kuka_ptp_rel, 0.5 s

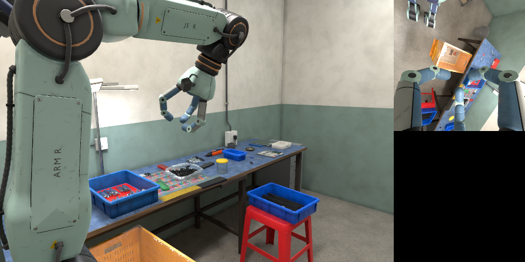R joints 16 -10 89 29 104 -89, 311 37 524, -13 48 -87, 26 86 44, 36, tips 0 -26 133, 22 13 132, -22 13 132. Torso joints 186. Base. Camera -194 -360 622, 82 55 -18, 55 -83 -3

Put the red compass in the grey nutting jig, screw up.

PTP_REL {A1 0.27, A2 0.43, A3 -0.35, A4 0.05, A5 0.17, A6 -0.22}
GRIP(36.1)
SET_base({forward -61.3, left 72.2, turn_left 6.72})
